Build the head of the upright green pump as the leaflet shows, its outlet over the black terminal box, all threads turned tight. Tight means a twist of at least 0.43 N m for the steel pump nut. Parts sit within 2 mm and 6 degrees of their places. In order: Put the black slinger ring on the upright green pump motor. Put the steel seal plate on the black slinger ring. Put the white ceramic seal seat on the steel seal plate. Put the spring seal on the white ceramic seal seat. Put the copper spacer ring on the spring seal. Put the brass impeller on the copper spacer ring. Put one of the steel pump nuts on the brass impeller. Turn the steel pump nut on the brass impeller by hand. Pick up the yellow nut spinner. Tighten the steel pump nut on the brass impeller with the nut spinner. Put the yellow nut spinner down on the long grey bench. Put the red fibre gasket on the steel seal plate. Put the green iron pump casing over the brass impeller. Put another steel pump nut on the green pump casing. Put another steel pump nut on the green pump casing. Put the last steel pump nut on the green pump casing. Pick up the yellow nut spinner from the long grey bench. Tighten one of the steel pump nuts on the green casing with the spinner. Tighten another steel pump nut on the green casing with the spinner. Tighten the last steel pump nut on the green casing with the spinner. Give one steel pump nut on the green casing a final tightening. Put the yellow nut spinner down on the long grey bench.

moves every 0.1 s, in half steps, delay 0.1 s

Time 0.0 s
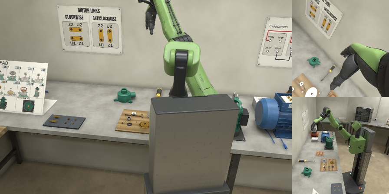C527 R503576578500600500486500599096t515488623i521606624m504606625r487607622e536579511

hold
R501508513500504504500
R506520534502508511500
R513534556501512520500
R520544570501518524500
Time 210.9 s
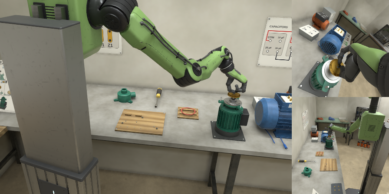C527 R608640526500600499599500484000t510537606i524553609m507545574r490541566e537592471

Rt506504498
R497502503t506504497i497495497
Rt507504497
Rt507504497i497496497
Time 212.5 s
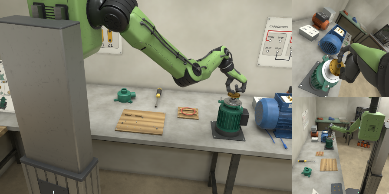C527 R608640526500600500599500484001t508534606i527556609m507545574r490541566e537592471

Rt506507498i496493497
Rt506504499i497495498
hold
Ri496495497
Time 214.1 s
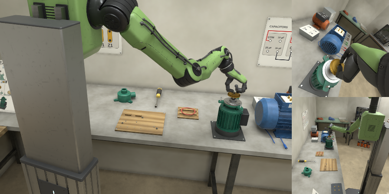C527 R608640527500600500599500484004t517533606i519559609m507545574r490541566e537592472

Rt493502500i505496500
Rt498504500i501495499
R500500500t503506499i497493498
Rt505508498i495492497
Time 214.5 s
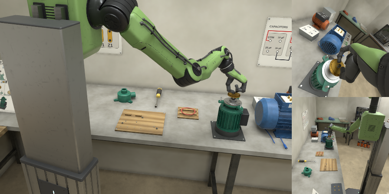C527 R608640526500600499599500484000t508535606i527554609m507545574r490541566e537592471

Rt505505499i496495498
Rt505504498
Rt506504498
Ri497495497
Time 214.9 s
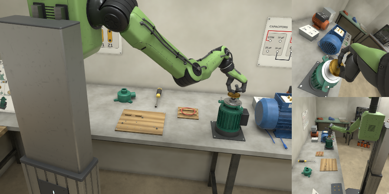C527 R608640526500600500599500484000t510537607i524553609m507545574r490541566e537592471

Rt506504497i497496497
R497502503t507504497
Rt507505497i498496497
Rt507505497
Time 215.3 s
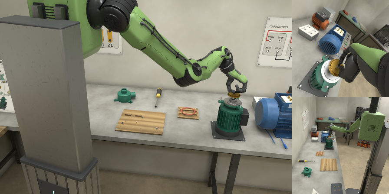C527 R608640526500600499599500484000t512536607i521553608m507545574r490541566e537592471

hold
Rt505498500i500502501
Rt505497500i499505501
Rt504497500i499506501
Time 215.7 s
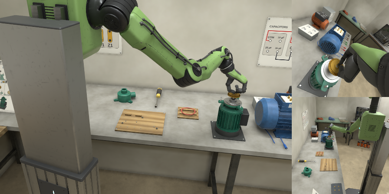C527 R608640525500600499599500484000t514536606i519553608m507545574r490541566e537592471

Rt500498499i502504500
Rt494500500i505501500
R501498496t491501500i508498500
Rt491502500i507497500
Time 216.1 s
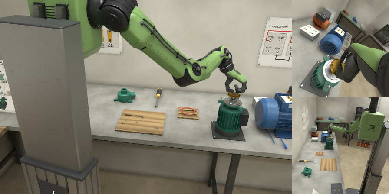C527 R608640527500600500599500484004t514533606i522559609m507545574r490541566e537592472

Rt496503500i503495500
Rt501505499i498494498
Rt505507498i495492497
Rt506506499
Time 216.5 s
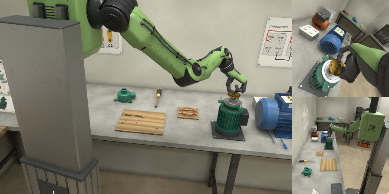C527 R608640526500600499599500484000t508536606i526553608m507545574r490541566e537592471

hold
Rt506504498
Ri497495497
Rt506504497
